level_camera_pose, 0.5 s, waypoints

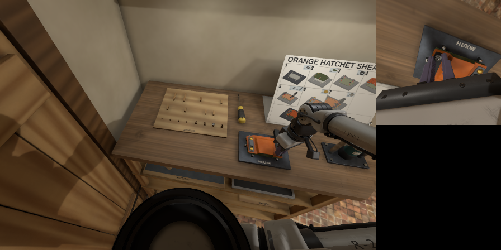R 363 590 320, 1 100 1, -93 1 -38, 15. Base. Camera 641, 0 79 61, 100 0 0
R591647330501600501407501462015 B500500500

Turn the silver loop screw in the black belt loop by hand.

R590647330501600500462501407015
